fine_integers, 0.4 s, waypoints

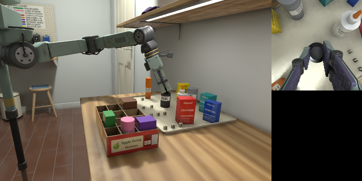R 829 -144 895, 38 -19 -91, -44 -90 0, 25. Base. Camera 495 -831 1082, 26 93 -26, 96 -27 2
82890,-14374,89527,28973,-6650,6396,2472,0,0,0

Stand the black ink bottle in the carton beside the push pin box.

81539,-15986,92082,28568,-7689,6297,1529,-13,3,0
